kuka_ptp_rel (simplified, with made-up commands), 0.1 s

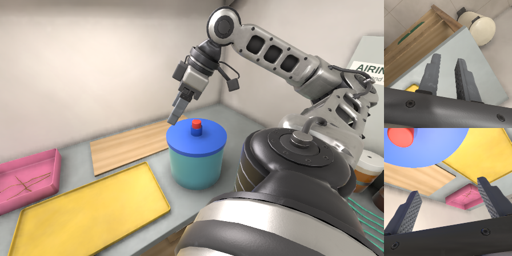R joints 90 112 -58 130 114 -84 -4, 294 -379 1120, 44 22 -87, -45 89 0, 80. L joints 103 64 -80 118 92 -100 -25, 411 273 1087, 24 5 -97, 95 19 24, 22. Torso joints 414. Base. Head -62 33. Camera 82 -78 1307, 40 -74 -55, -88 -47 0

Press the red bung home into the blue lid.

R: PTP_REL {A1 -1.22, A2 -4.56, A3 1.57, A4 1.04, A5 -2.10, A6 -0.01, A7 5.34}
